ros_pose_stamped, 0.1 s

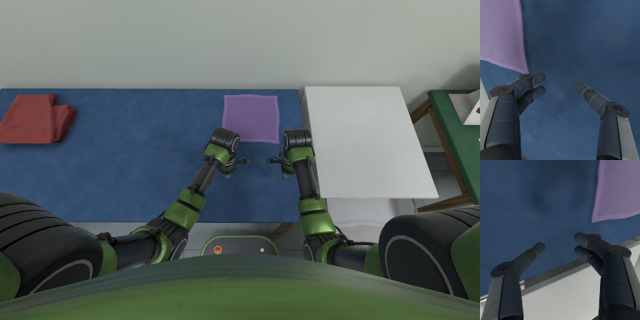R 461 -182 870, 39 0 -92, 92 0 39, 44, tips 0 -31 146, 12 30 146, -12 30 146. L 460 48 871, 40 0 -92, -92 1 -40, 45, tips 0 32 146, 12 -30 147, -12 -30 147. Base. Head 0 66. Camera 83 -1 1742, 41 0 -91, 0 -100 0
right_pose: {position: {x: 0.4608, y: -0.1817, z: 0.8698}, orientation: {x: 0.694, y: 0.692, z: 0.141, w: 0.143}}
right_gripper: {position: 0.0444}
right_thumb: {thumb_x: 0.0000, thumb_y: -0.0313, thumb_z: 0.1457}
right_index: {index_x: 0.0115, index_y: 0.0301, index_z: 0.1464}
right_middle: {middle_x: -0.0115, middle_y: 0.0301, middle_z: 0.1465}
left_pose: {position: {x: 0.4602, y: 0.0478, z: 0.8707}, orientation: {x: -0.689, y: 0.696, z: -0.142, w: 0.145}}
left_gripper: {position: 0.0446}
left_thumb: {thumb_x: 0.0000, thumb_y: 0.0316, thumb_z: 0.1456}
left_index: {index_x: 0.0115, index_y: -0.0300, index_z: 0.1468}
left_middle: {middle_x: -0.0115, middle_y: -0.0301, middle_z: 0.1466}
base: {forward: 0.0000, left: 0.0000, turn_left: 0.000}
head: {pan: 0.001, tilt: 1.153}

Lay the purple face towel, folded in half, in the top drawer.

right_pose: {position: {x: 0.4662, y: -0.1816, z: 0.8673}, orientation: {x: 0.694, y: 0.692, z: 0.140, w: 0.141}}
right_thumb: {thumb_x: 0.0000, thumb_y: -0.0314, thumb_z: 0.1457}
right_index: {index_x: 0.0115, index_y: 0.0302, index_z: 0.1464}
right_middle: {middle_x: -0.0115, middle_y: 0.0302, middle_z: 0.1464}
left_pose: {position: {x: 0.4656, y: 0.0479, z: 0.8683}, orientation: {x: -0.689, y: 0.696, z: -0.141, w: 0.143}}
left_gripper: {position: 0.0447}
left_thumb: {thumb_x: 0.0000, thumb_y: 0.0310, thumb_z: 0.1455}
left_index: {index_x: 0.0115, index_y: -0.0301, index_z: 0.1467}
left_middle: {middle_x: -0.0115, middle_y: -0.0302, middle_z: 0.1465}
base: {forward: 0.0053, left: 0.0000, turn_left: 0.000}
head: {pan: -0.001, tilt: 1.154}
